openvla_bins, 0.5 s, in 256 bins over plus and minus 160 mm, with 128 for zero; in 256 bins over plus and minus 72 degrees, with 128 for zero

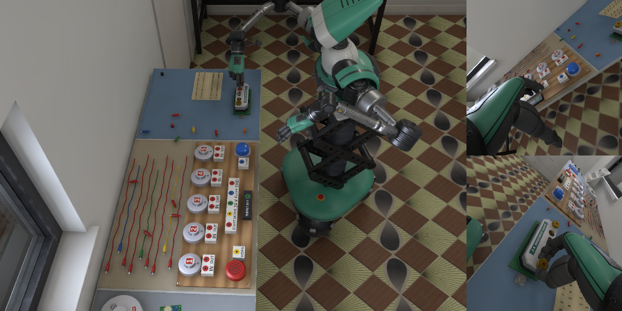R 36 -363 2254, 4 64 77, -6 77 -63, 17, tips 16 32 124, 23 63 125, 6 65 125, -10 43 56, -22 42 51. L 239 -73 1769, 3 64 77, 100 2 -6, 96, tips 15 12 123, 21 -106 124, 4 -106 125, -13 -107 122, -28 -104 102. Base. Camera 1563, -4 -64 -77

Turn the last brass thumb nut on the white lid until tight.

129 129 128 129 149 153 5 128 128 128 128 127 128 128 127 128 128 128 128 128 128 128 128 128 128 128 128 128 255 128 128 128 128 128 128 128 128 128 128 128 128 128 128 128 128 128 128
